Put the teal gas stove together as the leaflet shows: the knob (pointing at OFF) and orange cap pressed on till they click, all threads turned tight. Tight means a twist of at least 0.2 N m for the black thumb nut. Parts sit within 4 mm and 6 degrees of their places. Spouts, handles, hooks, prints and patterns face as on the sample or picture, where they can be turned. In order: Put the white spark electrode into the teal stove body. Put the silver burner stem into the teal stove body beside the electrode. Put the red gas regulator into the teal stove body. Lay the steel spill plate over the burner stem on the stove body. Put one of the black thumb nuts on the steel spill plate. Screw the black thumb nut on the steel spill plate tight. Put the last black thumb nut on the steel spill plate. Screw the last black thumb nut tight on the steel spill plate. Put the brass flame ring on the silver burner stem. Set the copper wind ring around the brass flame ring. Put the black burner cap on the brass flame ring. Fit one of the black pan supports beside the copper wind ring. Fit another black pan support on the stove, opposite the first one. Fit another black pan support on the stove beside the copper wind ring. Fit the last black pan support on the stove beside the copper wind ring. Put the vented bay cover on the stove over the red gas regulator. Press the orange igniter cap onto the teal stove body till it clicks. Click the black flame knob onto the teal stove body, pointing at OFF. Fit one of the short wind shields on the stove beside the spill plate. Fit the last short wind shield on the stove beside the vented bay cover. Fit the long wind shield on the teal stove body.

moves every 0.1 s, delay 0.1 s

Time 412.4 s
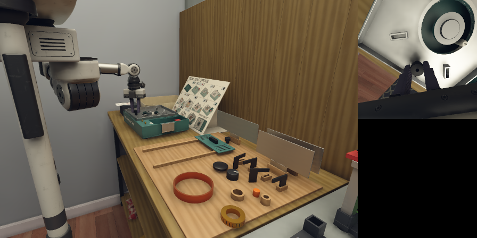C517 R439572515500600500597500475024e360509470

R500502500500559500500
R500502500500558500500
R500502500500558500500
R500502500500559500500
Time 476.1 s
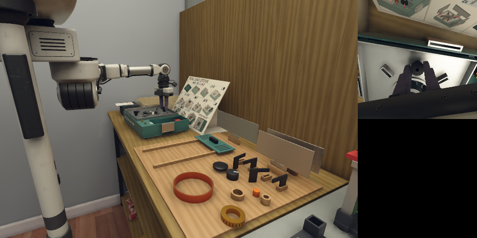C517 R477572537500600500574500432024e399517491

R500501500500555499500
R500501501500555499500
R500501501500555499500e500508501
R500501501500555499500
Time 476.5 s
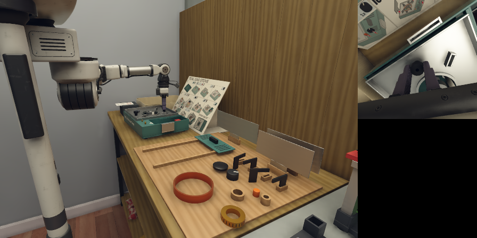C517 R477572537500600500506500400024e399518492

R501501501500555499500
R501501500500555500500
R501501500500555500500
R501501500500555500500
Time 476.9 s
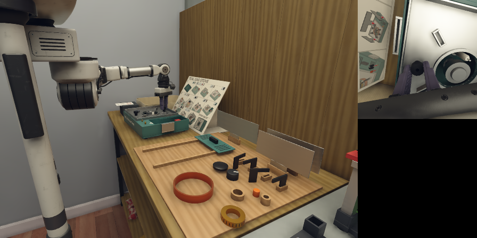C517 R477572537500600500435500424024e399520492

R500501500500555500500
R500501500500555500500
R501501500500555500500
R501501500500555499500
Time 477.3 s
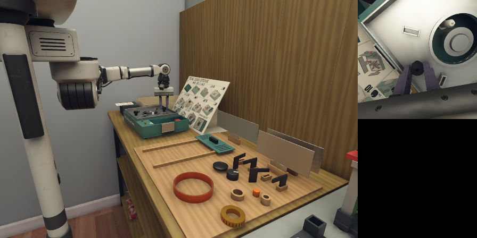C517 R477572537500600499400500491024e399520492

R501501500500555499500
R501501500500555499500
R501501500500551499500
R501501500500533499500
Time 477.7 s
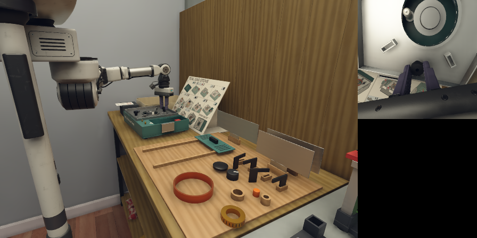C517 R477572537499600500422500563024e400521492

R500501500500514499500
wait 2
R500501500500499499510
R500501500500499500507
hold
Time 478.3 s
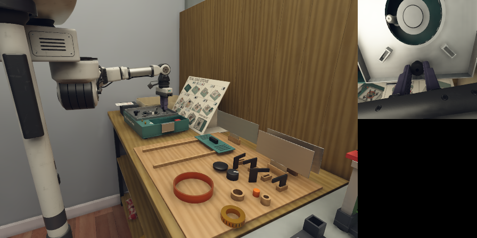C517 R477572537499600500437500578024e400521492

hold
R500500500500496499500
R500499500500479499500e499502500
R500500500500459500500
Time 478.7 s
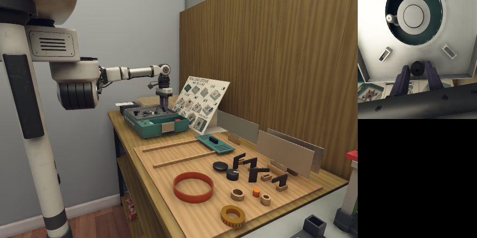C517 R477572537499600500435500576031e400521492

R500500500500448500500
R501500500500445500500
R500500500499445500500
R500500500499445500500
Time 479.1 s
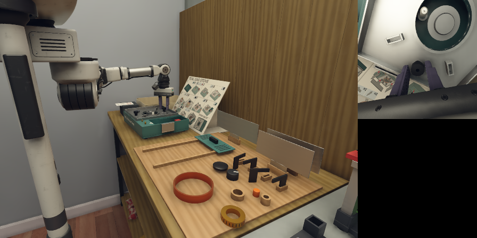C517 R478572537500600500402500522031e399521492

R500500500500445500500
R500500500500445501500e500501500
R500500500499445500500
R500500500499445500500
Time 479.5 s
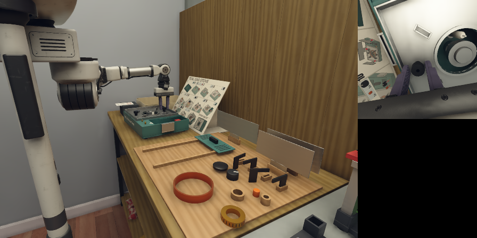C517 R478572537500600500415500447031e399520492

R499500500500445500500
R500500500500446501500
R500500500500446500500
R501500500500445500500
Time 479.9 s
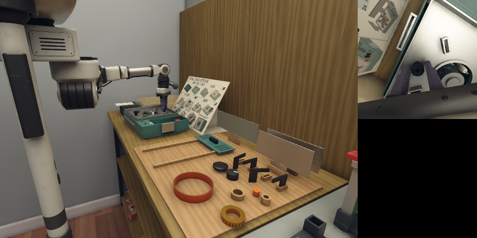C517 R477572537500600500475500403031e399520492

R500500500500445500500
R500500500500445500500
R500500501500445500500
R500500500500445500500
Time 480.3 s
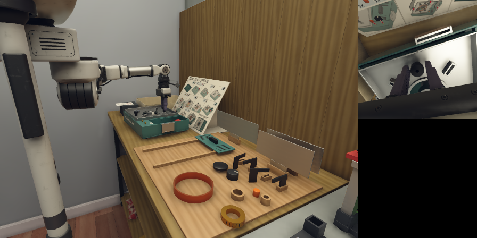C517 R478572537500600500550500413031e399518492

R500500500500445500500
R500500500500445500500
R500500500499445500500
R500500500499445500500e501498500
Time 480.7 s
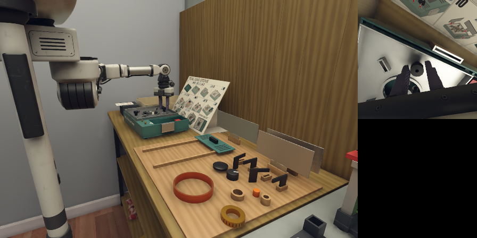C517 R478572537500600501596500473031e399516491

R499500500500445500500
R500500500500446501500
R500500500500446500500
R500500500500445500500
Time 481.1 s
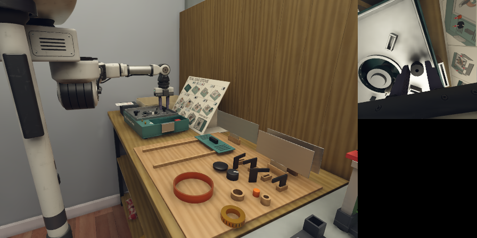C517 R477572537500600500588500547031e399515491

R499500500500445500500
R500499500499445500500
R500500500499445500500e501498500
R500500500500449500500
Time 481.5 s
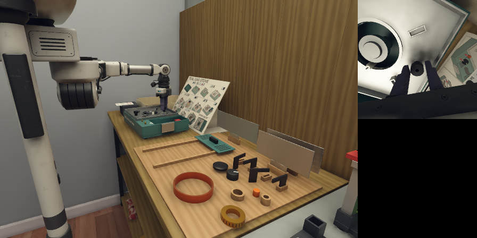C517 R477572537500600500530500595031e400512491

R500500500500467500500
R500500500500486500500
hold
R500500500500500500469
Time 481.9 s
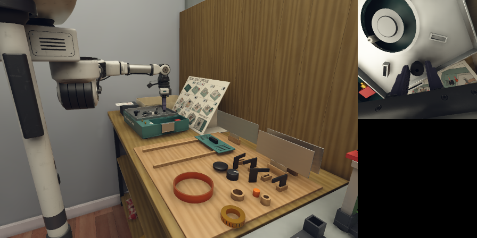C517 R477572537500600500482500598031e400512491

hold
hold
hold
hold
hold
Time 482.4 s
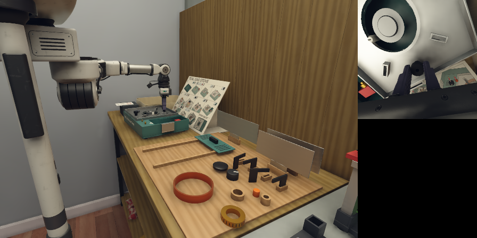C517 R477572537500600500481500598025e400512491

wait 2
R500500500500521500500
R500500500500543500500
R500500500500554500500
R500500500500555500500
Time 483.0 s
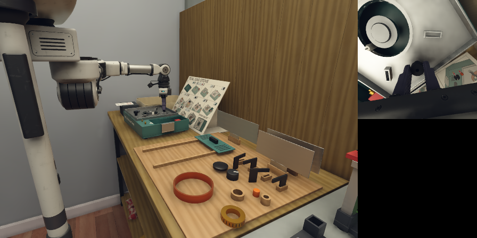C517 R477572537500600500510500600024e400512491

R500500500501555500500
R500500500501555500500
R500500501501555500500
R500500501500555499500e499509501
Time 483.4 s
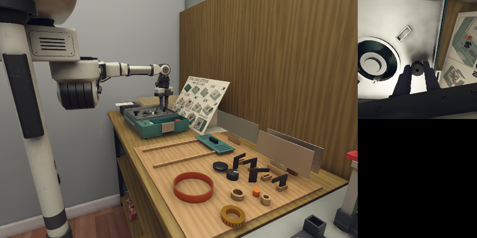C517 R477572537499600500576500565024e399514491

R500500501500555499500
R500500501501555499500
R500500501501555499500
R501500501500555499500
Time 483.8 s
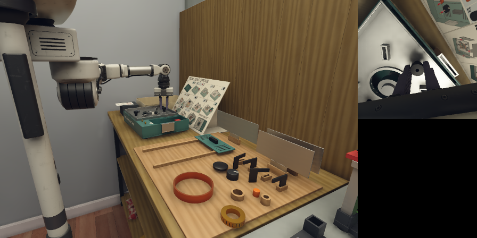C517 R477572537499600500600501493024e399517491

R501500501500555499500
R501500501500555499500
R501500501500555499500
R501500501500555499500
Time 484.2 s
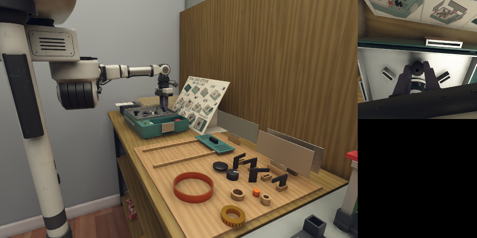C517 R477572537499600500567501426024e399518492

R501500501500555499500
R501500501500555499500
R501500501500555499500
R501500501500555499500
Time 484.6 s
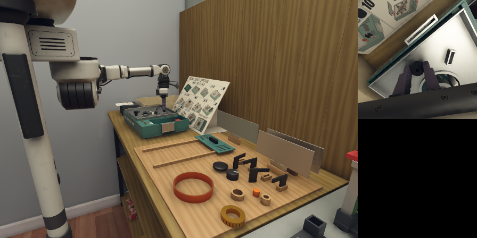C517 R477572537500600500496500400024e399519492

R501500501499555499500e500506500
R501501500499555499500
R501501500500555499500
R501501500500555500500
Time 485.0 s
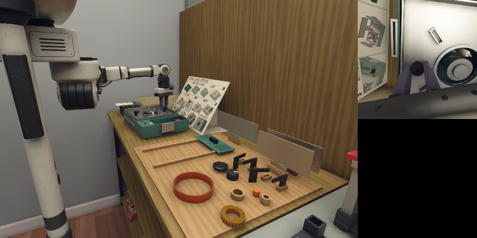C517 R477572537500600500427500431024e399520492

R501501500500555500500
R501501500500555499500
R501501500500555499500
R501501500500555499500
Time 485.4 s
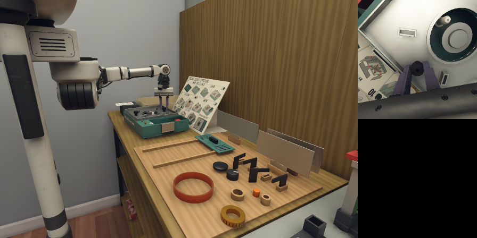C517 R477572537499600499400499501024e400521492

R501501500500555499500
R501501500500551499500
R501501500500533499500
R501501500500514499500
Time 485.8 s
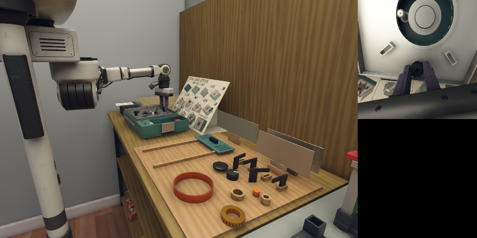C517 R477572537499600500428499569024e400521492

hold
hold
R501501500500500499510
R501501500500500499507
hold
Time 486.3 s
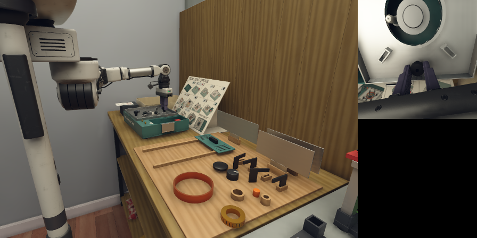C517 R477572537499600500437499578024e400521492

hold
R500500500
hold
R499499500500496500500
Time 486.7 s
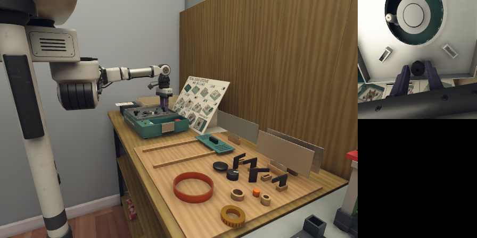C517 R478572537500600500437500578031e400521492

R500500500500479500500
R500500500500460500500e501503501
R500500500500448500500
R500500500499446500500
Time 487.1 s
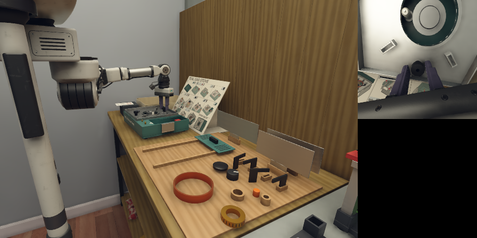C517 R478572537500600500413500550031e399522492

R500501500499446500500
R500500501500446500500
R500500500500446501500
R500500500500446500500
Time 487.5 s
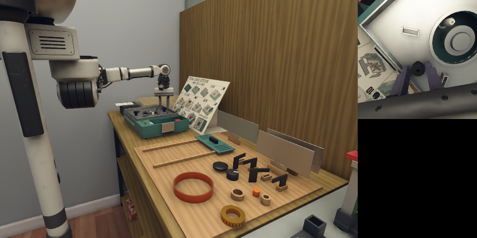C517 R478572537500600500403500476031e399521492

R500500500500446500500
R500500500500446500500
R500500500499446500500
R500500500499446500500
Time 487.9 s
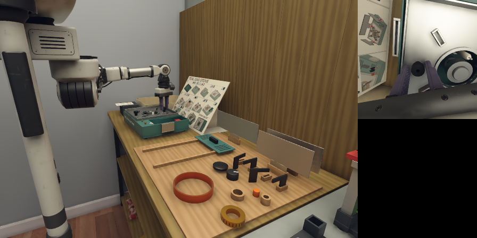C517 R478572537500600500446500416031e399520492

R500500500500446500500
R500500500500446500500
R500500500500446500500
R500500501500449500500
